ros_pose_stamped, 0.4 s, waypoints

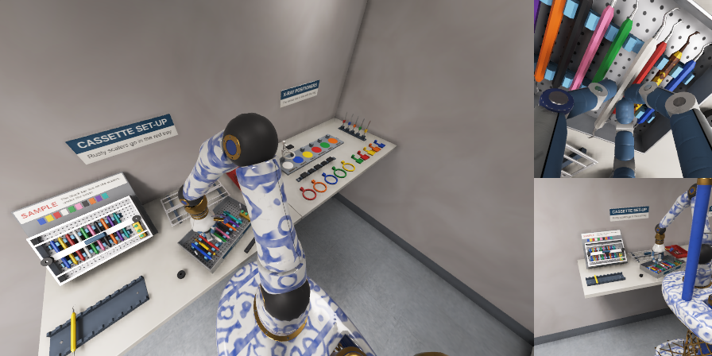R 420 57 64, 0 1 -100, -29 96 1, 7, tips 0 -15 147, 7 6 145, -7 6 145. Base. Camera 3 99 733, 55 -45 -71, -64 -77 0
pose: {position: {x: 0.4202, y: 0.0570, z: 0.0639}, orientation: {x: -0.149, y: 0.989, z: 0.003, w: 0.002}}
gripper: {position: 0.0069}
thumb: {thumb_x: 0.0000, thumb_y: -0.0153, thumb_z: 0.1469}
index: {index_x: 0.0072, index_y: 0.0061, index_z: 0.1452}
middle: {middle_x: -0.0072, middle_y: 0.0063, middle_z: 0.1448}
base: {forward: 0.0000, left: 0.0000, turn_left: 0.000}

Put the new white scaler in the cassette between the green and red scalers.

pose: {position: {x: 0.4212, y: 0.0575, z: 0.0425}, orientation: {x: -0.144, y: 0.990, z: 0.003, w: 0.002}}
gripper: {position: 0.0000}
thumb: {thumb_x: 0.0000, thumb_y: -0.0074, thumb_z: 0.1433}
index: {index_x: 0.0032, index_y: 0.0016, index_z: 0.1423}
middle: {middle_x: -0.0039, middle_y: 0.0022, middle_z: 0.1424}
base: {forward: 0.0001, left: 0.0000, turn_left: 0.000}
